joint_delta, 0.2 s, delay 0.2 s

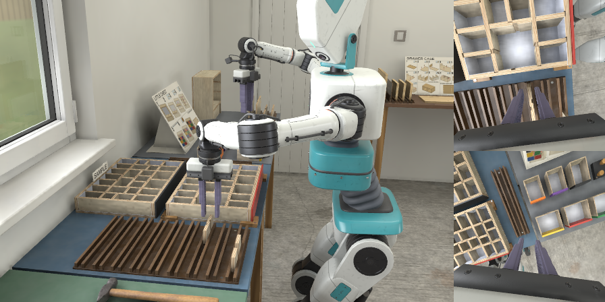R joints 119 72 -100 106 -76 104 62, 399 -379 239, 0 0 -100, -45 -89 0, 30. L joints 94 52 -104 112 -92 79 -29, 422 228 58, 0 0 -100, -100 -3 0, 30. Torso joints 328. Base. Camera 151 1437 666, 17 -93 -32, -98 -18 0

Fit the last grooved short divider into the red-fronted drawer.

L474494490491475477502500
